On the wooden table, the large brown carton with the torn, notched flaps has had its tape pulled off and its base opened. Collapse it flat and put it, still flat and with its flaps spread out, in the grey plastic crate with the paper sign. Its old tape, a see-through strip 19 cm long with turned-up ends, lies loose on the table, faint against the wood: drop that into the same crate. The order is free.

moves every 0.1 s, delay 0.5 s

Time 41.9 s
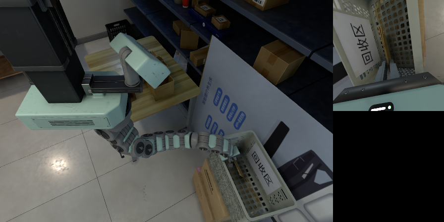C553 R613801379545588512414547478016e526742382

hold
R498497500
R497494499
R495488499e496492507
R493483498e496489508
R491479498
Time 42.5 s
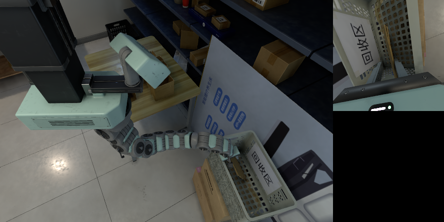C553 R613801379545588512414547478038e526742382

R491476498500500500539
R494470498500501500500
R498464497500502499500
R504457496500504496500
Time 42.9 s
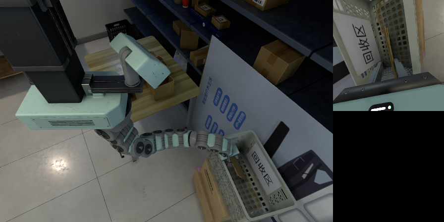C553 R611797379545588512415547478038e525740384

R508454495500507494500
R510454495501509493500e502479511
R511459494501509493500e501480510
R509469495501507494500
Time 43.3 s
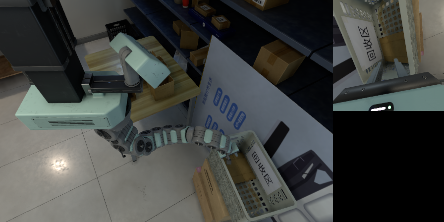C553 R608785378546588512415548479039e523735387

R506480497501505496500
R503491498
R501498500500501499500
R500500500
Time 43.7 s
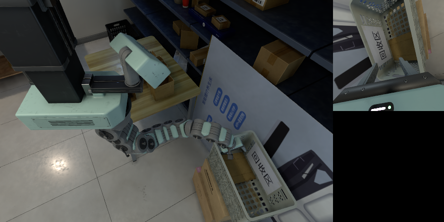C553 R611766376555583508418556488074e524727391

hold
hold
hold
hold
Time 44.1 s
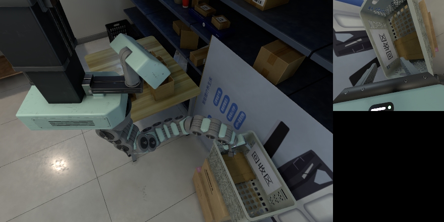C553 R613759374560580505420560494077e525723393

hold
hold
hold
hold
